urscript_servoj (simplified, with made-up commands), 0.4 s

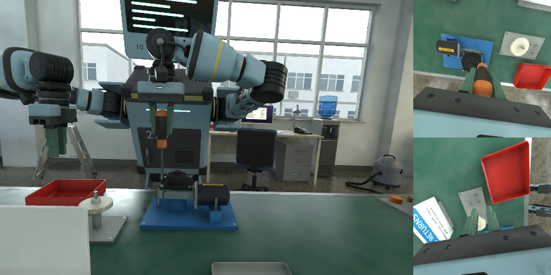R joints 137 55 -95 118 -77 93 -26, 442 -250 188, 1 0 -100, -100 2 -1, 19. L joints 133 16 -80 98 106 -102 -100, 441 19 253, 0 1 -100, -8 -100 -1, 29. Torso joints 375. Base. Camera 995 107 318, -99 6 -15, 5 100 4
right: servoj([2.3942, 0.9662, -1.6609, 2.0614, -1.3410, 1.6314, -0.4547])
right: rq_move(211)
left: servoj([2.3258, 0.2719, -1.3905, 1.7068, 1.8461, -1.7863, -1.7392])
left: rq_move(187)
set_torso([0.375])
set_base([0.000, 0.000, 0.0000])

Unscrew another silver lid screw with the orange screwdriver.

right: servoj([2.3879, 0.9663, -1.6647, 2.0625, -1.3455, 1.6266, -0.4546])
left: servoj([2.2851, 0.2693, -1.3671, 1.7181, 1.8144, -1.8034, -2.3346])
left: rq_move(254)
set_torso([0.378])
